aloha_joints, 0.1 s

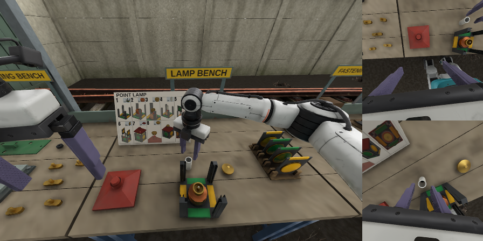R joints 86 27 -87 92 86 -91 108, 479 -98 111, -1 0 -100, -68 -73 0, 50. L joints 123 53 -86 123 124 -103 75, 310 199 316, 0 0 -100, 0 -100 0, 128. Torso joints 381. Base. Head -9 37. Camera 156 -13 543, 79 -12 -61, -15 -99 0
[2.143, 0.918, -1.505, 2.155, 2.159, -1.796, 1.316, 1.00, 1.496, 0.464, -1.518, 1.601, 1.510, -1.594, 1.883, 0.39, 0.381, 0.000, 0.000, 0.000, -0.151, 0.650]

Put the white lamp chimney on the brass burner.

[2.142, 0.919, -1.505, 2.155, 2.159, -1.796, 1.317, 1.00, 1.464, 0.465, -1.532, 1.603, 1.476, -1.561, 1.879, 0.39, 0.381, 0.000, 0.000, 0.000, -0.152, 0.651]
